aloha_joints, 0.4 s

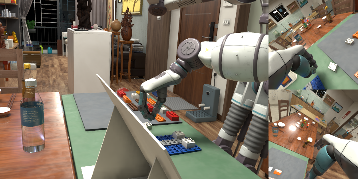R joints 74 47 -46 119 54 -101 53, 639 -187 514, 0 0 -100, 100 0 0, 119, tips 21 -14 152, 30 130 154, 6 130 155. L joints 26 55 -47 118 18 -63 57, 547 246 86, 2 0 -100, -100 2 -2, 0, tips 22 -54 152, 34 -65 154, 9 -64 153. Torso joints 566. Camera 779 1088 398, -19 -95 -25, -98 18 5
[0.448, 0.957, -0.828, 2.067, 0.310, -1.102, 0.992, 0.00, 0.022, -0.054, 0.152, 0.034, -0.065, 0.154, 0.009, -0.064, 0.153, 1.297, 0.814, -0.811, 2.077, 0.945, -1.765, 0.928, 1.00, 0.021, -0.014, 0.152, 0.030, 0.130, 0.154, 0.006, 0.130, 0.155, 0.566]

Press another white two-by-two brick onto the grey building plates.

[0.430, 0.851, -0.811, 2.088, 0.192, -1.296, 1.139, 0.30, 0.021, -0.030, 0.154, 0.035, -0.087, 0.156, 0.010, -0.087, 0.155, 1.297, 0.814, -0.811, 2.078, 0.945, -1.765, 0.929, 1.00, 0.021, -0.014, 0.152, 0.030, 0.130, 0.154, 0.006, 0.130, 0.155, 0.566]
